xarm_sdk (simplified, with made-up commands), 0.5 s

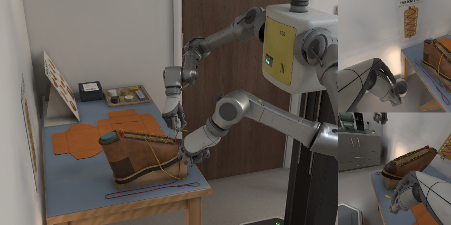R 463 -129 124, -33 18 -93, 72 68 -12, 0, tips 19 44 123, 20 58 124, 7 47 72, -11 45 64. L 564 333 260, -17 -37 -91, -98 1 18, 4, tips 17 -36 122, 19 -65 124, 7 -47 80, -11 -44 71. Base. Camera 941 1406 935, -24 -88 -41, -96 27 -2
right.set_servo_cartesian([463.2, -129.1, 123.7, -172.5, -20.8, 130.9])
right.set_gripper_position(0)
right.move_thumb(18.6, 44.2, 122.7)
right.move_index(19.8, 57.7, 123.8)
right.move_middle(7.2, 47.3, 72.4)
right.move_ring(-11.0, 45.3, 63.7)
left.set_servo_cartesian([564.4, 333.1, 260.0, 168.6, -21.4, -86.1])
left.set_gripper_position(33)
left.move_thumb(17.3, -35.9, 122.3)
left.move_index(18.8, -65.3, 123.9)
left.move_middle(6.7, -46.8, 80.2)
left.move_ring(-11.0, -43.7, 71.2)
base.move(0.0, 0.0, 0.0)

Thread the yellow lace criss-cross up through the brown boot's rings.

right.set_servo_cartesian([451.5, -62.7, 192.4, -171.7, -20.7, 118.2])
right.move_thumb(18.5, 51.2, 119.8)
right.move_index(20.3, 50.6, 120.9)
right.move_middle(7.2, 48.1, 69.7)
right.move_ring(-11.0, 45.5, 63.4)
left.set_servo_cartesian([564.2, 333.5, 260.1, 168.6, -21.5, -86.2])
left.set_gripper_position(37)
left.move_thumb(17.1, -35.8, 122.2)
left.move_index(18.7, -65.3, 123.8)
left.move_middle(7.1, -47.2, 80.6)
